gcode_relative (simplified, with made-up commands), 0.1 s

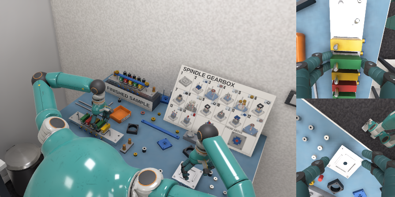R 298 -332 133, 0 0 -100, -65 76 0, 64, tips 0 -41 145, 12 40 147, -12 40 146. L 353 219 65, 0 0 -100, -100 0 0, 51, tips 0 34 146, 12 -34 147, -12 -33 146. Base. Camera -378 -455 1014, 69 38 -62, 53 -85 7

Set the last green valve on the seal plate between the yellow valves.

T1 G91 G1 X0.0 Y0.0 Z0.0 A0.0 B0.0 C0.0 S64.2
T2 G91 G1 X-0.1 Y-0.1 Z-2.5 A0.0 B0.0 C0.0 S36.4
